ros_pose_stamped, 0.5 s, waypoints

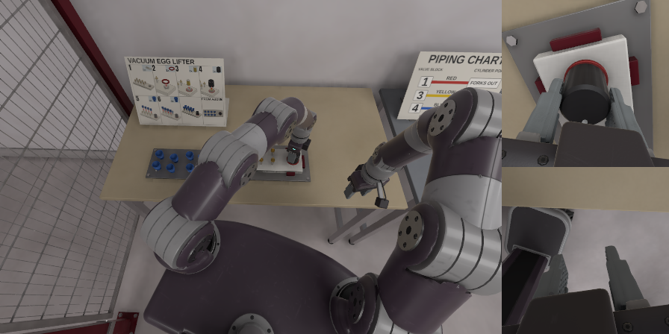R 421 -189 173, 0 0 -100, 53 -85 0, 44. L 560 47 71, 0 1 -100, -100 9 0, 49. Base. Camera 8 24 893, 46 18 -87, 36 -93 0
right_pose: {position: {x: 0.4215, y: -0.1887, z: 0.1729}, orientation: {x: 0.961, y: 0.276, z: 0.000, w: 0.001}}
right_gripper: {position: 0.0438}
left_pose: {position: {x: 0.5604, y: 0.0473, z: 0.0712}, orientation: {x: -0.675, y: 0.738, z: 0.003, w: 0.002}}
left_gripper: {position: 0.0486}
base: {forward: 0.0000, left: 0.0000, turn_left: 0.000}

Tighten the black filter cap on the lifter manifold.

right_pose: {position: {x: 0.4206, y: -0.1896, z: 0.1731}, orientation: {x: 0.961, y: 0.276, z: 0.000, w: 0.001}}
left_pose: {position: {x: 0.5571, y: 0.0449, z: 0.0715}, orientation: {x: -0.367, y: 0.930, z: 0.003, w: -0.002}}
left_gripper: {position: 0.0427}
base: {forward: 0.0000, left: -0.0002, turn_left: -0.001}
